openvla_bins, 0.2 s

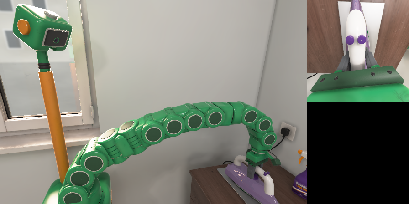R 491 353 806, 0 96 29, -91 12 -40, 40. Camera 674, 0 -96 -29

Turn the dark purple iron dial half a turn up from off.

128 128 128 128 180 144 100
